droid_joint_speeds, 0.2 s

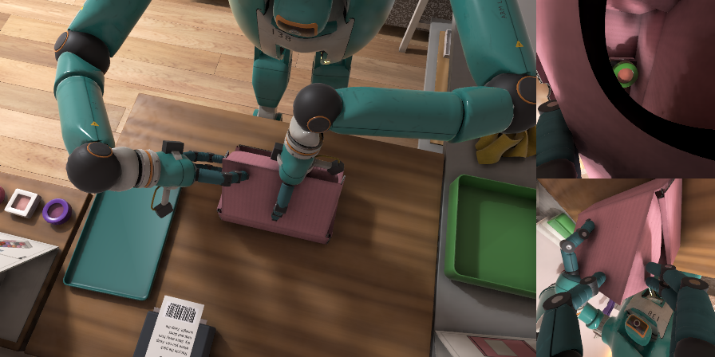R joints 67 46 -28 83 -68 96 -25, 474 -101 170, -36 69 -62, -44 -72 -54, 56, tips 0 -37 145, 12 36 146, -12 36 146. L joints 89 41 -66 107 -112 82 80, 484 -2 108, 24 -18 -95, 97 -5 26, 69, tips 0 46 146, 12 -41 147, -12 -40 146. Torso joints 443. Base. Camera 751 19 817, -39 -6 -92, -14 99 -1

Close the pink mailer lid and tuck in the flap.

[0.00, 0.00, 0.00, 0.00, 0.00, 0.00, 0.00, 0.56, 0.000, 0.000, 0.000, 0.000, 0.000, 0.000, 0.000, 0.000, 0.000, 0.00, 0.00, 0.00, 0.00, 0.00, 0.00, 0.00, 0.24, 0.000, 0.046, 0.000, 0.000, -0.077, -0.003, 0.000, -0.086, -0.002, 0.000, 0.000, 0.000, 0.00]
